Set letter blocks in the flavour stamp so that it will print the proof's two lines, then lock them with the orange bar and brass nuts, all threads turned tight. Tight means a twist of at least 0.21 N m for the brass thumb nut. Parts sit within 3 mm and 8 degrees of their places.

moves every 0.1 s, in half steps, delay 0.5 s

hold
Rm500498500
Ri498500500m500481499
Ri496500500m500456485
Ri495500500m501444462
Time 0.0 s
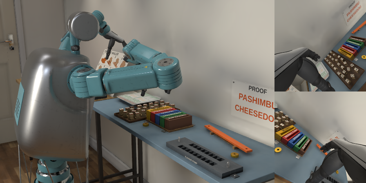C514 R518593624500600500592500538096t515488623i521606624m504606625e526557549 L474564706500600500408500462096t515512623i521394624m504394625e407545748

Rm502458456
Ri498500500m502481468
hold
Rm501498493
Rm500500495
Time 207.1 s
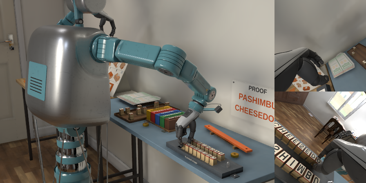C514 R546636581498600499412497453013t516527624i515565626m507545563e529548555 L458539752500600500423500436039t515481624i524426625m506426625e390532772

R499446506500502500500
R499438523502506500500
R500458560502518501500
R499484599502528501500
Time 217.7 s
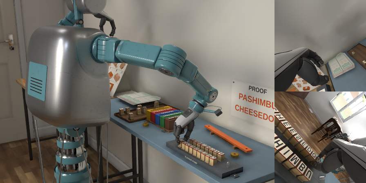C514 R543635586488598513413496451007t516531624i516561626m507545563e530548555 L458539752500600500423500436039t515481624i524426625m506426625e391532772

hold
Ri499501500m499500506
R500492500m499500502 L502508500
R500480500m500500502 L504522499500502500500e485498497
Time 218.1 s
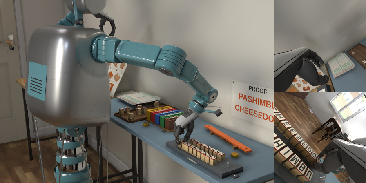C514 R543636586488598513413496451011t516529624i516564626m507545563e530548555 L458539752500600500423500436039t515481624i524426625m506426625e390532772

R499458502500502500500m500500502 L510544500500504500500e467500498
R498432509500508500500 L514568499500506500500e465510498
R494420534500526500500m500500502 L518586498500506500500e475526500
R486422573498556499500m500500502 L522592497500508500500e484536502
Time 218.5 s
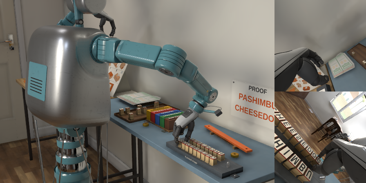C514 R543635586488598513413496451015t515526624i515568626m506544570e529548555 L458539752500600500423500436039t515481624i524426625m506426625e390532772

R479440604496578499500m500500502 L522590497500508498500
R474470615494590499500 L520592497500508498500
R475490621494594499500 L520590497500506500500
R475498623496596501500 L520590497500506500500
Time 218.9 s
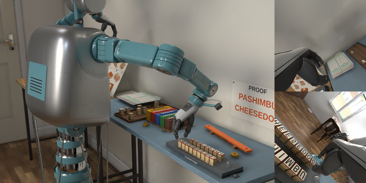C514 R543625588489598514411496455015t515525624i515568626m506543572e526546551 L460550751499600500421500439039t515481624i524426625m506426625e385535772

R475500623496596501500 L522590497500508500500
R475500623496598501500 L520590497500508500500
R477500614499590502500 L520584497500506498500
R482500599501578504500 L516572498500506498500
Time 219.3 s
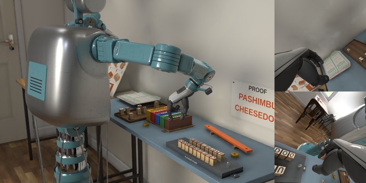C514 R539615609499599513400498509015t515525624i515568626m506543574e526545551 L465569751500600500418500443039t515481624i524426625m506426625e383543772

R484502588500568502500 L514562499500506500500
R484502582499562502500e534496541 L514558499500504500500
R485500577501558504500e538490549 L512554499500504500500
R486498573500556502500e537502553 L512552499500504500500
